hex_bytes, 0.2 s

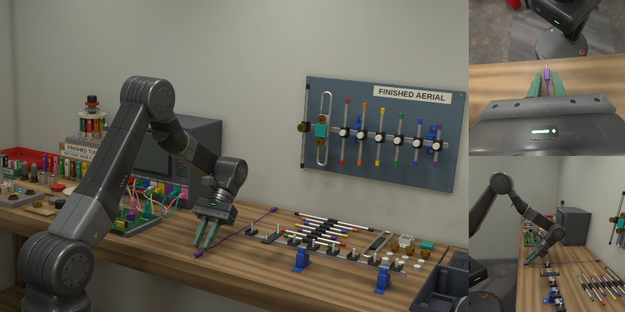R -60 612 1512, -32 74 -58, -87 0 48, 21. Base. Camera 644, 1 24 97, 100 -4 0

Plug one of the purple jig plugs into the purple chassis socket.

7ED7FD880800800800CF8800800800
